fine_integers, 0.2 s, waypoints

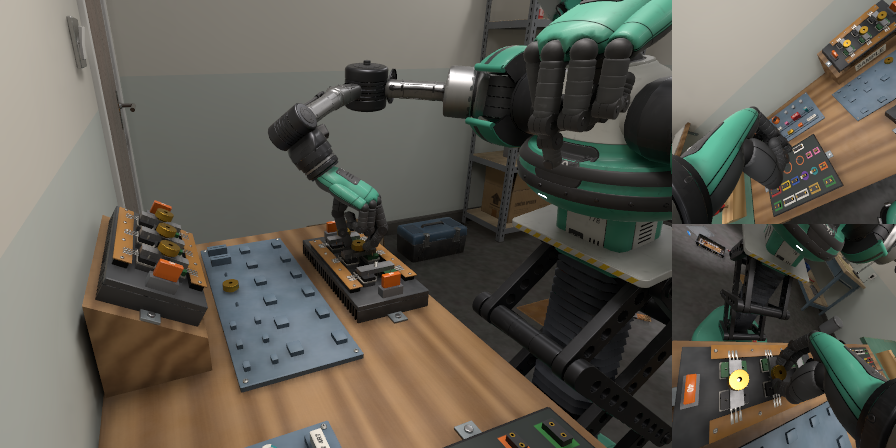R 431 -126 73, -1 1 -100, -80 60 1, 19, tips 15 30 124, 24 65 125, 6 64 125, -10 41 65, -21 39 59. L 432 244 305, 0 0 -100, -100 1 0, 0, tips 21 -44 81, 17 -48 125, 6 -43 74, -10 -40 66, -22 -38 60. Base. Camera 736 500 387, -36 -85 -38, -92 39 0
43107,-12647,7282,14033,-28043,-211,1947,1530,2969,12396,2378,6465,12522,606,6367,12492,-984,4060,6486,-2103,3914,5860,43186,24376,30502,-22057,22361,-39,0,2077,-4367,8056,1716,-4794,12458,608,-4326,7412,-993,-4000,6648,-2242,-3841,5995,0,0,0

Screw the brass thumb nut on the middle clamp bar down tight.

43073,-12778,7247,8295,-30254,-90,331,1645,4517,11926,2272,5622,12251,602,5648,12239,-984,4060,6186,-2003,3914,5560,43110,24277,30559,-22047,22354,-37,0,2116,-4384,8048,1705,-4801,12466,606,-4326,7403,-991,-4001,6639,-2241,-3842,5987,4,-1,-2
